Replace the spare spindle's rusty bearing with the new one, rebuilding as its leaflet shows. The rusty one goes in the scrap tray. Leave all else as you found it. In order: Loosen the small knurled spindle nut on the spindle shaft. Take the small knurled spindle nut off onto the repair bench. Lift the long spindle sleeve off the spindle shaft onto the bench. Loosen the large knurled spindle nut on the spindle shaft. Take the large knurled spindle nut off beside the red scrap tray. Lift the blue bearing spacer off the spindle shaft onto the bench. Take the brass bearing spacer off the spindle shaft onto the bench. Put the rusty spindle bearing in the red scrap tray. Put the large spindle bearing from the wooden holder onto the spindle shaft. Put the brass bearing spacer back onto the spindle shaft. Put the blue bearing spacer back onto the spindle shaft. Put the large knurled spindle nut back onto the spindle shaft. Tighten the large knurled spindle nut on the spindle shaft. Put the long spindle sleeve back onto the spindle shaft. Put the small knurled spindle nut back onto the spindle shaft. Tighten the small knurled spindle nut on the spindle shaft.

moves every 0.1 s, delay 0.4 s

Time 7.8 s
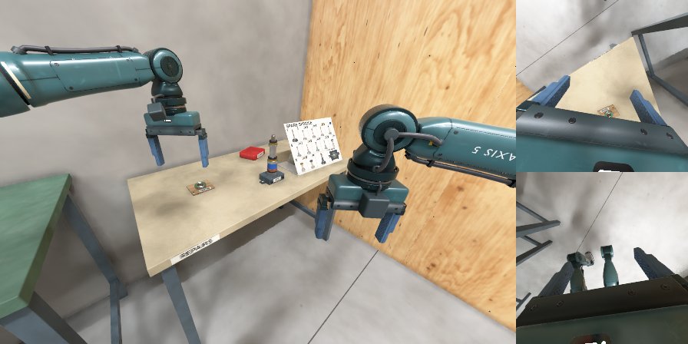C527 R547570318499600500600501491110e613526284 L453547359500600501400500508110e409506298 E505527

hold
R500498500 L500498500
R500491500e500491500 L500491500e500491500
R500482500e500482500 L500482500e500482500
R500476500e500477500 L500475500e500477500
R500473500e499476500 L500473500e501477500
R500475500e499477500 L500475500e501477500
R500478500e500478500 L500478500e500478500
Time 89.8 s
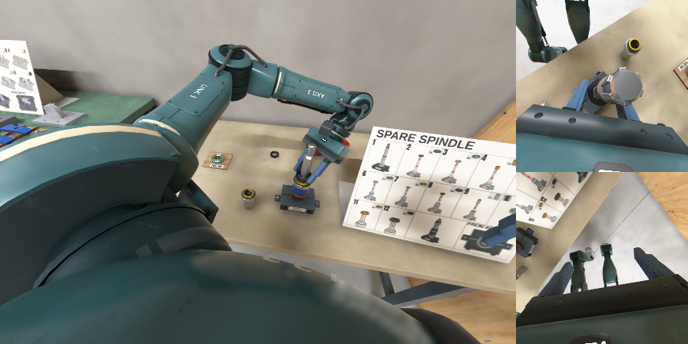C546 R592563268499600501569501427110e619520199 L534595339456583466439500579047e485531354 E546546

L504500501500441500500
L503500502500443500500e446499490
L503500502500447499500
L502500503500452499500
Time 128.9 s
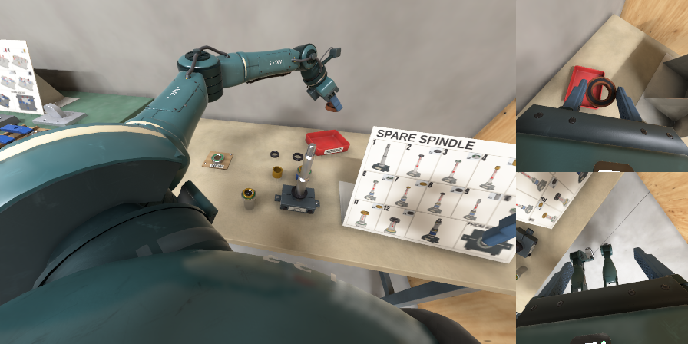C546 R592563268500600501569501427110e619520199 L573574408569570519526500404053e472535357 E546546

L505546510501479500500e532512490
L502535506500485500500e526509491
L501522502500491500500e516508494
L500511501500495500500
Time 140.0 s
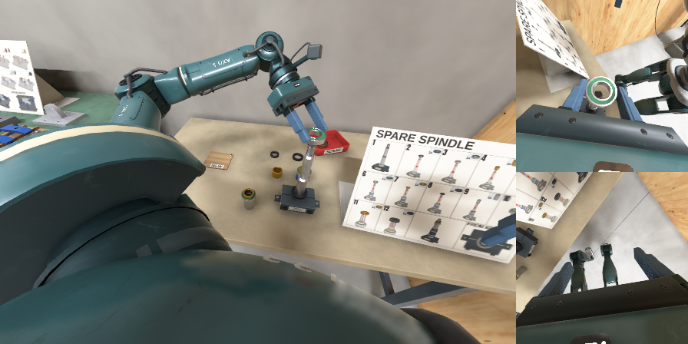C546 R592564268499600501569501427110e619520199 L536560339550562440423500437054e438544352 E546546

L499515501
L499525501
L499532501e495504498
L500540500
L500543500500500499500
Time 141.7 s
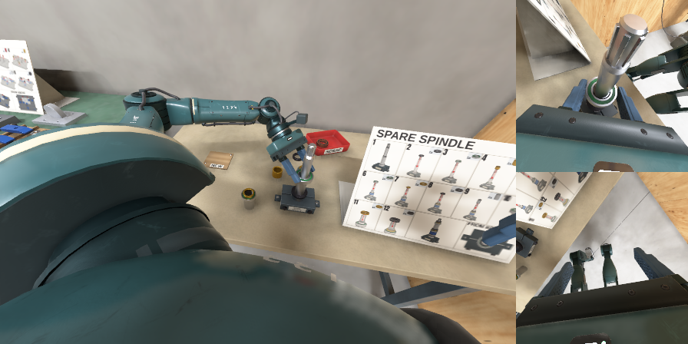C546 R593563268499600501569501427110e619520199 L536595339550562439423501436054e437552351 E546546

L500529500
L499528500
L499523500
L500516500
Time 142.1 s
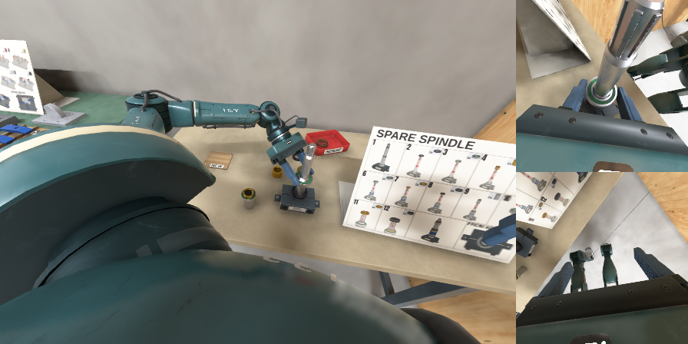C546 R592563268499600501569501427110e619520199 L536599339550562439423501437054e437553351 E546546

L500510500
L500505501
hold
hold
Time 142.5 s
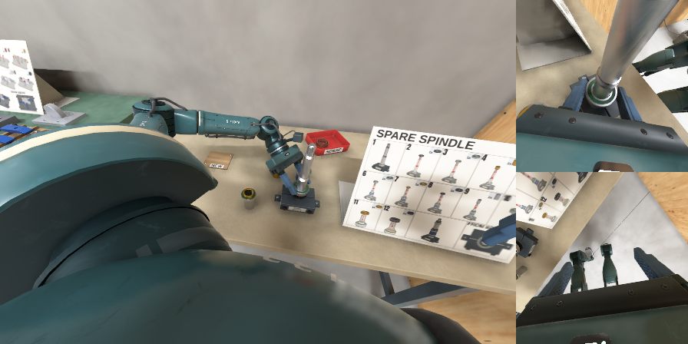C546 R592563268499600501569501427110e619520199 L536610339550561439423501437054e439557351 E546546

hold
L500502500500500501515
hold
L500501500
hold
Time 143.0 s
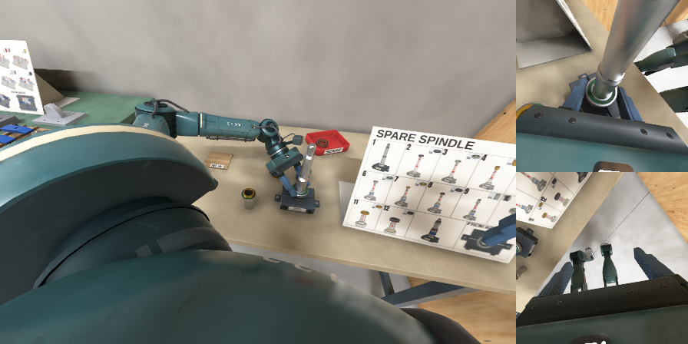C546 R593563268500600501569501427110e619520199 L536612339550561439423500437054e439558351 E546546

L497499503e498496500
L494499509e497495500
L488499519e495495499
L482501531
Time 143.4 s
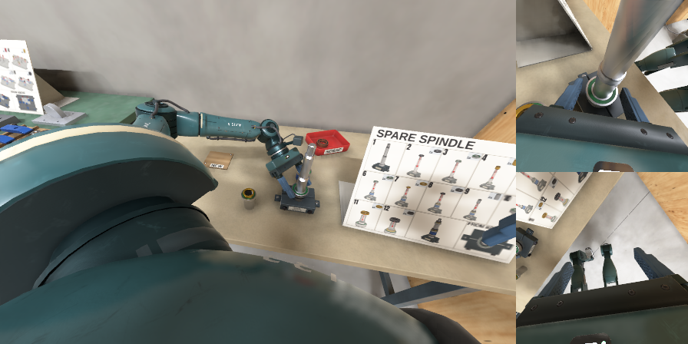C546 R592563268499600501569501427110e619520199 L536612339550562439423500437069e440558351 E546546

L478502541
L477504545
L479506545
L481507545
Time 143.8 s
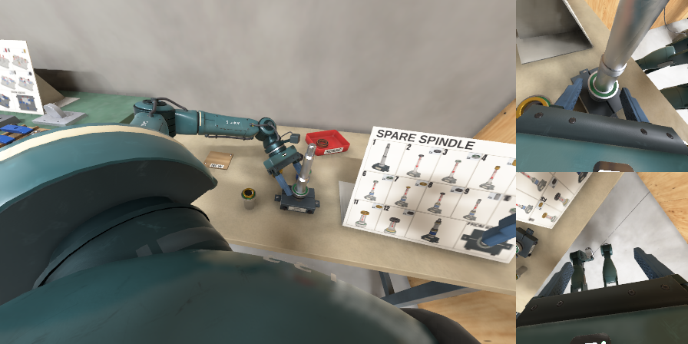C546 R592563268499600501569501427110e619520199 L534612343550562439423500437069e439556351 E546546

L485506536
L491503524
L495502513
L498501507
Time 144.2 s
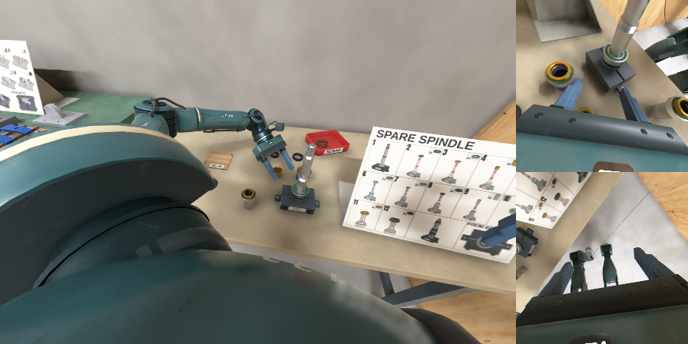C546 R592564268499600501569501427110e619520199 L524614361550561439423500437069e440557351 E546546

L499501504
hold
hold
hold
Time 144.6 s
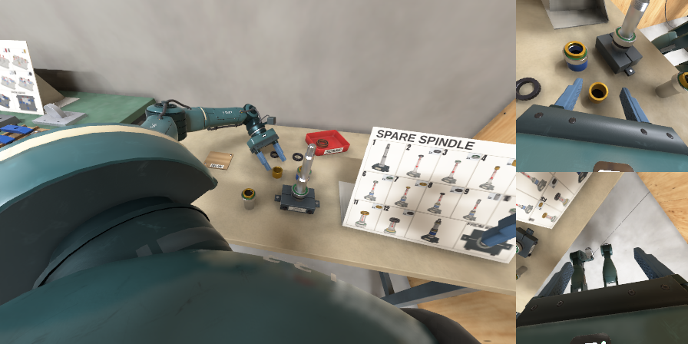C546 R593564268499600501569501427110e619520199 L520615373550561439423500437069e445559352 E546546

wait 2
L501505499
L502510498
L503517496
L504522495
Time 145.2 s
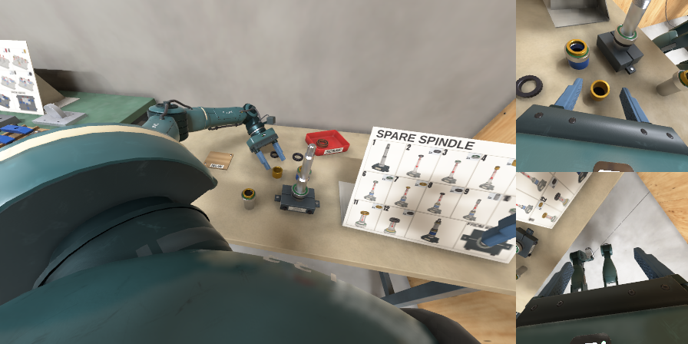C546 R593564268499600501569501427110e619520199 L520616374550562439423500437069e445559352 E546546

L504520495
L503513497
L501507499
hold
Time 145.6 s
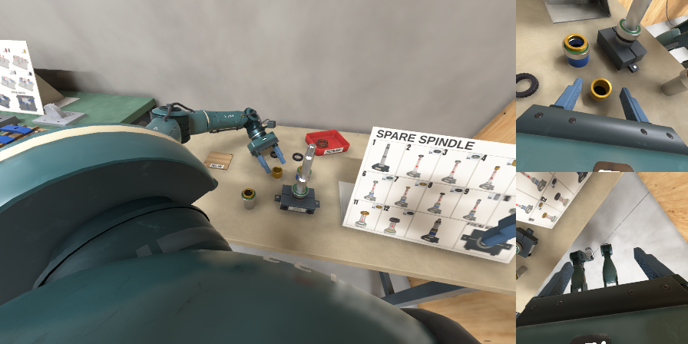C546 R593564268499600501569501427110e619520199 L520621372550562439423500437069e446561352 E546546

L500500500
L500499500500500499460
L500500500500500499460
L500500500500500500460
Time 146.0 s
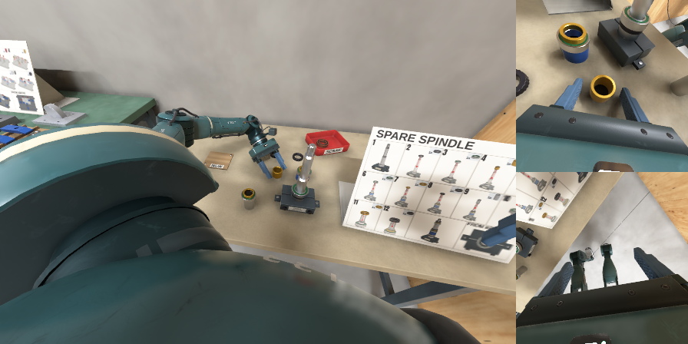C546 R592564268499600501569501427110e619520199 L521626371550562439423500437069e448564352 E546546

L500500500500500500460
L500500500500500500460
L500500500500500500460
hold
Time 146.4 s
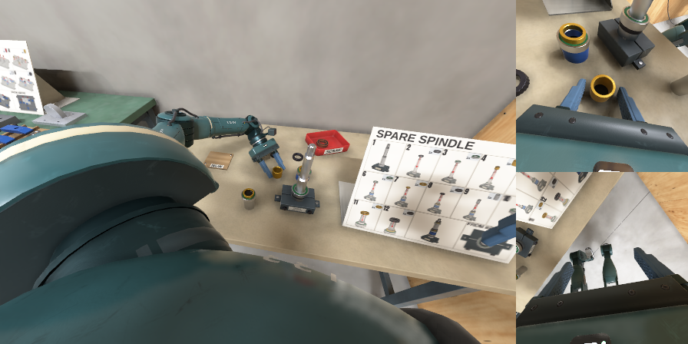C546 R593564268499600501569501427110e619520199 L521626371550561439423500437054e448564352 E546546

hold
L500492500
L500483500
L501468500e490483502
L501456498
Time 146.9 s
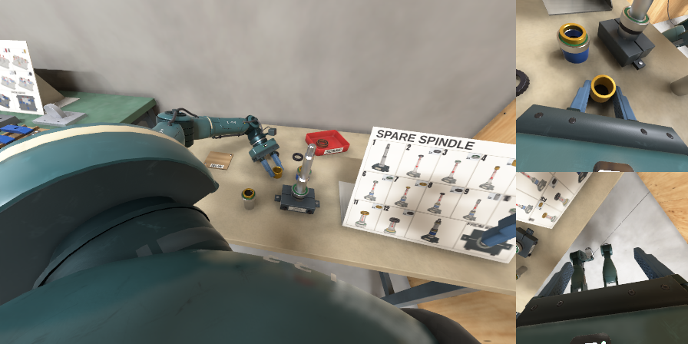C546 R593564268499600501569501427110e619520199 L521626371550561439423500437039e448564352 E546546

L501449497
L501447496500500500500
L502447494
L504448492
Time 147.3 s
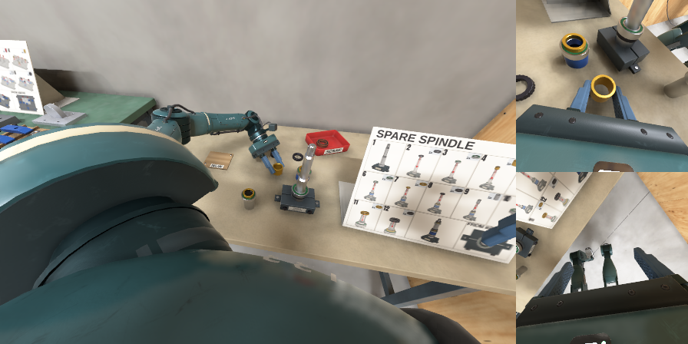C546 R593564268499600501569501427110e619520199 L522619371550561439423500437039e446561352 E546546

L505449489
L507449486
L508451481
L510454477
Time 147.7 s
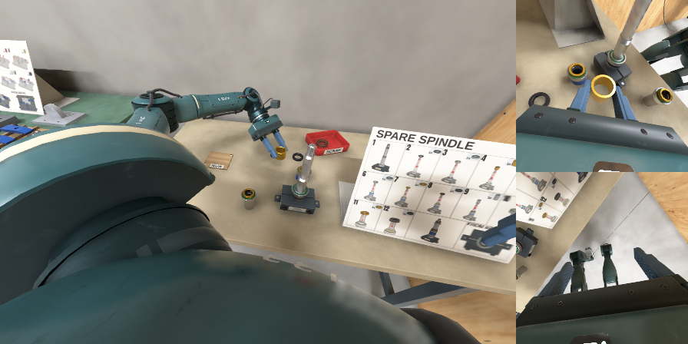C546 R593564268499600501569501427110e619520199 L522597370550562440423500436039e440552352 E546546

L513459471e497487500
L516465466
L519475460
L519485460
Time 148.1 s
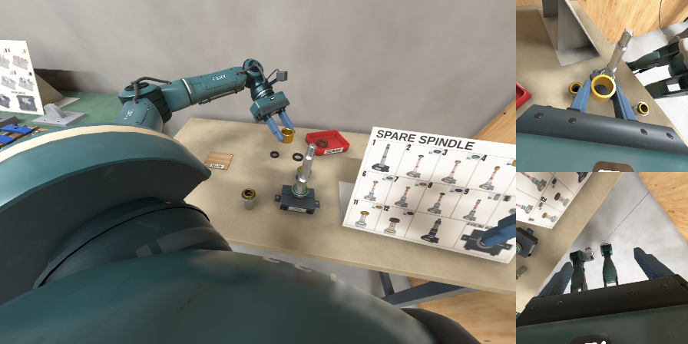C546 R593564268499600501569501427110e619520199 L525576364550562440423500436039e437547352 E546546

L515493468
L509498479
L505500490
L502500497
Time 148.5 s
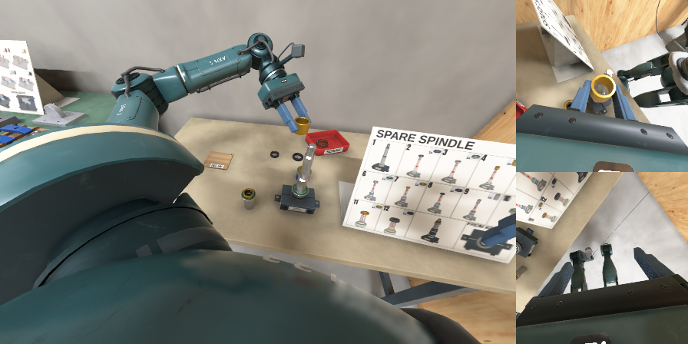C546 R593564268499600501569501427110e619520199 L531561350550562440423500436039e437543352 E546546

hold
hold
L500507500
L500516500
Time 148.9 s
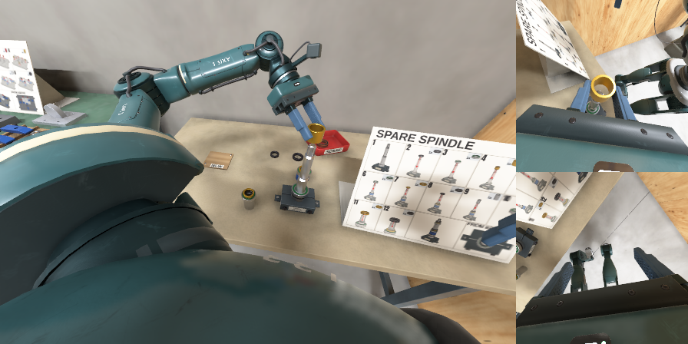C546 R593564268499600501569501427110e619520199 L536560340550562439423500437039e438543352 E546546

L499526500
L499532500
L500537500
L500541500
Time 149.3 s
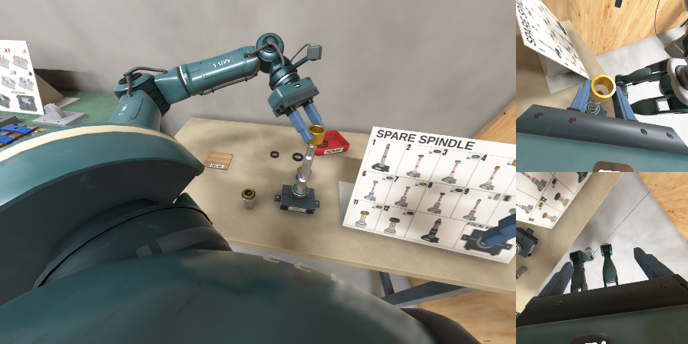C546 R592564268499600501569501427110e619520199 L536562340550562439423500437039e438543352 E546546

L500543500
L500541500
L500533500
L500524501
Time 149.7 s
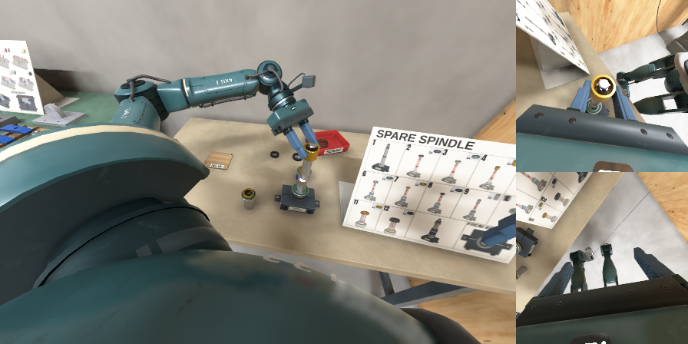C546 R593564268499600501569501427110e619520199 L536576340550562439423500437039e436546352 E546546

L500515501
L500510500
Le499498500
L500501500
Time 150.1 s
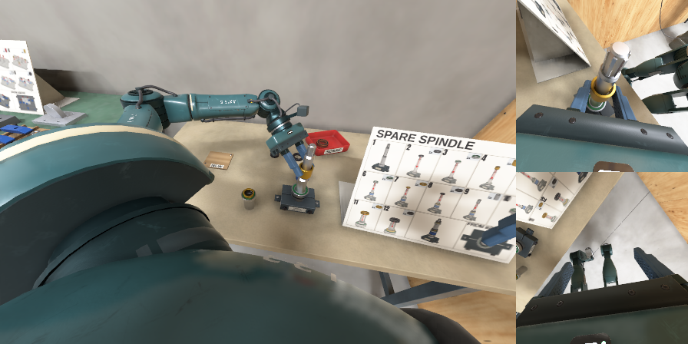C546 R592564268499600501569501427110e619520199 L536591340550562439423500437039e436551351 E546546

hold
hold
L500505500
L500511500
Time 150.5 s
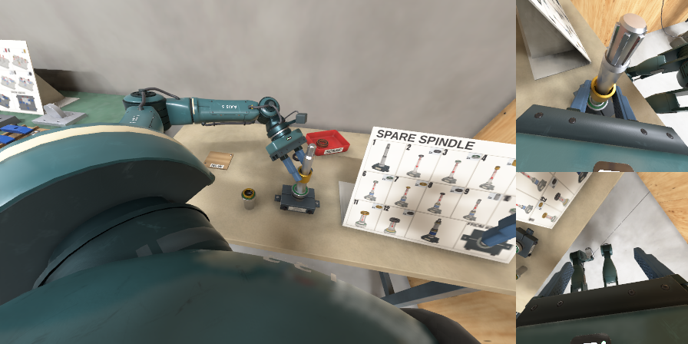C546 R593564268499600501569501427110e619520199 L536595340550562439423500437039e437552351 E546546

L500520500
L500524500
L500523500
L499518500
L500512500
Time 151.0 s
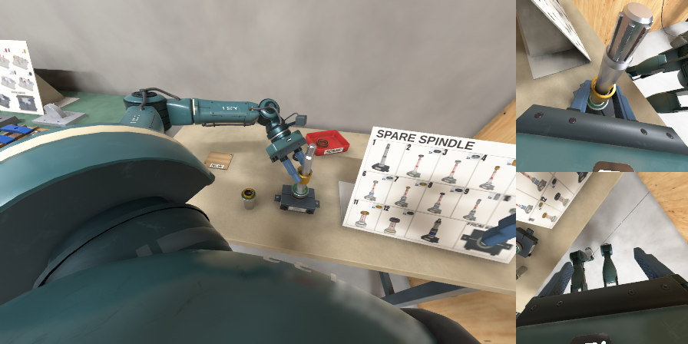C546 R593564268499600501569501427110e619520199 L536597340550562439423500437039e437552351 E546546

L500508500
hold
hold
hold
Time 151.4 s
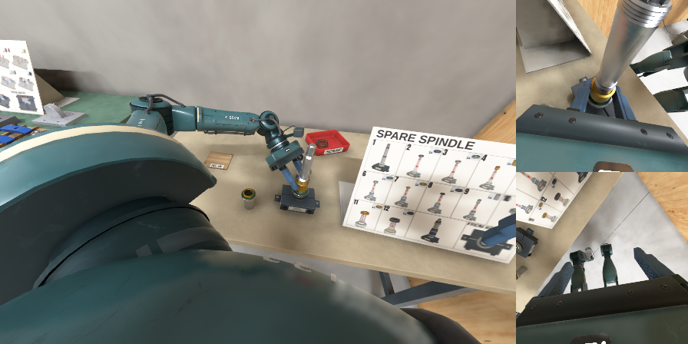C546 R592564268499600501569501427110e619520199 L536607340550562439423500437039e438555351 E546546

L499503500501500500515
hold
hold
L500500500500500500500
hold
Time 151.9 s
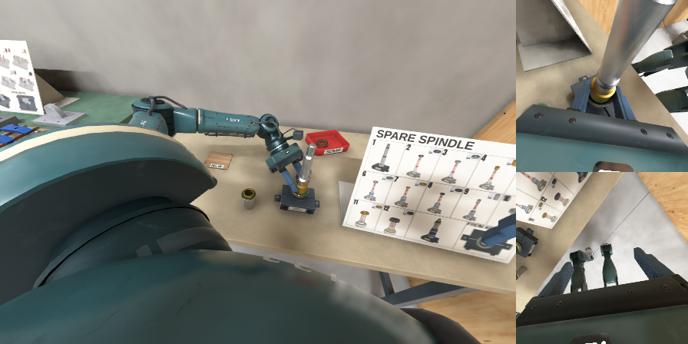C546 R593564268499600501569501427110e619520199 L536608340550561439423500437039e439556351 E546546

hold
L499500503500500500520
L496499508
L495499518499500499500
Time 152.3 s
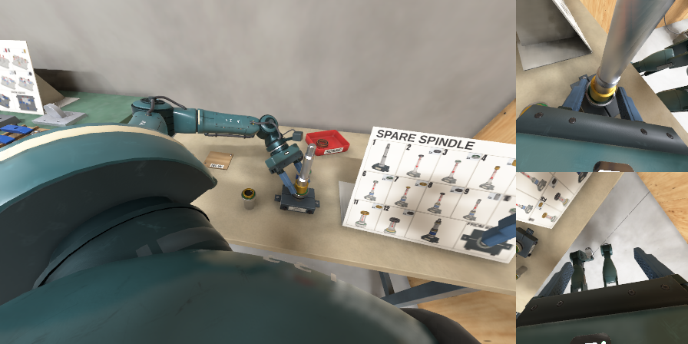C546 R593564268499600501569501427110e619520199 L536609340550562439423501437054e438556351 E546546

L497500530
L503502539498500499500
L510503543498500499500
L515504542499500499500e536507508
L518504539499500499500e539506506
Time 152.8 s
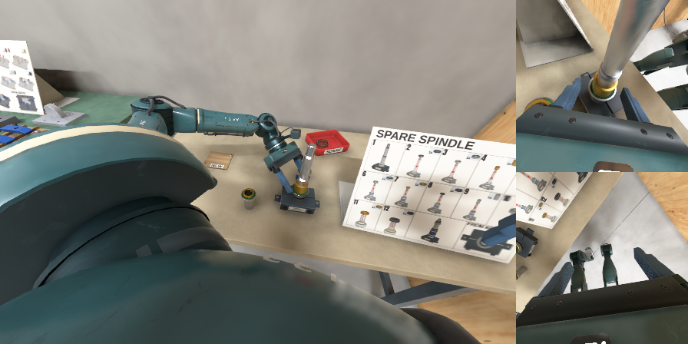C546 R593563268499600501569501427110e619520199 L535608343551561439423501436074e438556351 E546546

L516504531e536505504
L510503519
L506502510500500499500
L504501505
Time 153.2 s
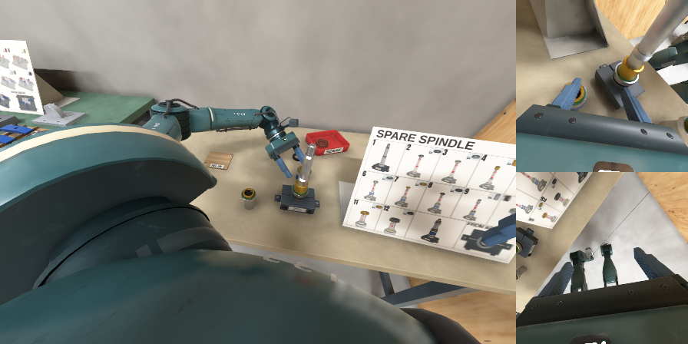C546 R592563268500600501569501427110e619520199 L538610360551559437423500437074e449559353 E546546

L502501503500499500500
L501500502
hold
hold
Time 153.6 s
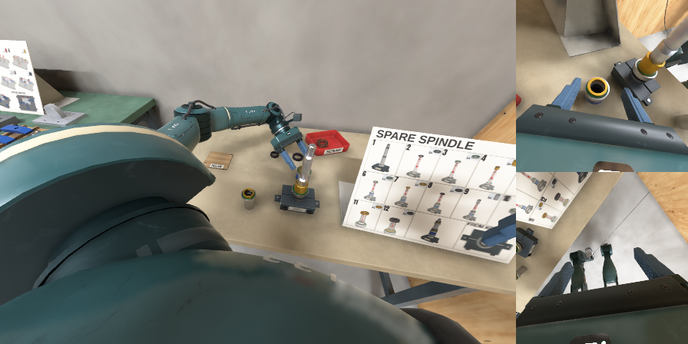C546 R593564268500600501569501427110e619520199 L542611369552557437422500437074e460561355 E546546

hold
hold
L501504500
L501509499
L502517497
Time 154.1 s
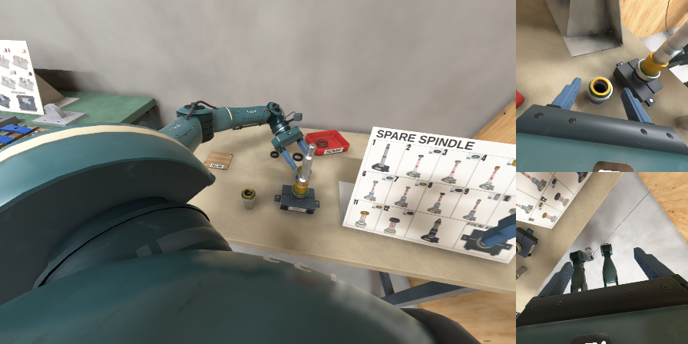C546 R592564268499600501569501427110e619520199 L543611370552557437423500436074e461561354 E546546

L503523497
L504527496
L504525496
L502519497
L502512499
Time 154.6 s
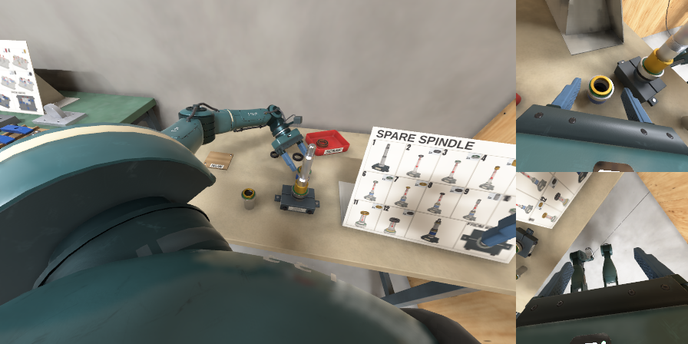C546 R593564268499600501569501427110e619520199 L544615370552557437423500436074e463563354 E546546

L501506500
hold
hold
L499500500500500500460
